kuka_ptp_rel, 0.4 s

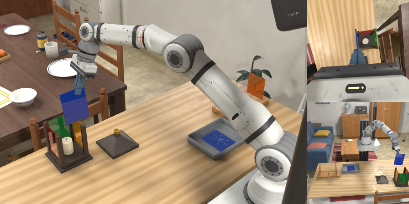R joints -13 51 49 21 74 104, 756 238 332, 4 36 -93, 99 -11 0, 2. Torso joints 593. Base. Camera -368 846 1097, 63 -55 -55, -65 -76 0

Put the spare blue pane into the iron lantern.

PTP_REL {A1 -1.60, A2 3.95, A3 -5.25, A4 -0.39, A5 1.69, A6 0.05}
GRIP(0.4)
